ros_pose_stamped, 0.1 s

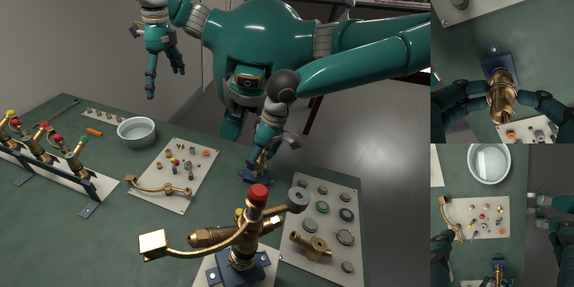R 418 -163 248, -1 0 -100, -100 -1 1, 126, tips 0 -75 146, 12 74 147, -12 74 147. L 447 137 78, 1 -6 -100, 94 -33 3, 33, tips 0 26 129, 12 -24 130, -12 -25 131. Base. Camera 881 174 537, -67 -27 -69, -39 92 2
right_pose: {position: {x: 0.4176, y: -0.1630, z: 0.2479}, orientation: {x: 0.710, y: -0.704, z: -0.004, w: 0.005}}
right_gripper: {position: 0.1261}
right_thumb: {thumb_x: 0.0000, thumb_y: -0.0749, thumb_z: 0.1456}
right_index: {index_x: 0.0115, index_y: 0.0736, index_z: 0.1467}
right_middle: {middle_x: -0.0115, middle_y: 0.0736, middle_z: 0.1467}
left_pose: {position: {x: 0.4468, y: 0.1371, z: 0.0781}, orientation: {x: 0.815, y: 0.578, z: -0.013, w: 0.026}}
left_gripper: {position: 0.0333}
left_thumb: {thumb_x: 0.0000, thumb_y: 0.0260, thumb_z: 0.1290}
left_index: {index_x: 0.0115, index_y: -0.0242, index_z: 0.1302}
left_middle: {middle_x: -0.0115, middle_y: -0.0247, middle_z: 0.1305}
base: {forward: 0.0000, left: 0.0000, turn_left: 0.000}

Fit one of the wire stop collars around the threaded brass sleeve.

right_pose: {position: {x: 0.4176, y: -0.1632, z: 0.2481}, orientation: {x: 0.710, y: -0.704, z: -0.004, w: 0.004}}
left_pose: {position: {x: 0.4468, y: 0.1374, z: 0.0705}, orientation: {x: 0.816, y: 0.578, z: 0.001, w: 0.004}}
left_gripper: {position: 0.0189}
left_thumb: {thumb_x: 0.0000, thumb_y: 0.0219, thumb_z: 0.1281}
left_index: {index_x: 0.0115, index_y: -0.0209, index_z: 0.1286}
left_middle: {middle_x: -0.0115, middle_y: -0.0207, middle_z: 0.1290}
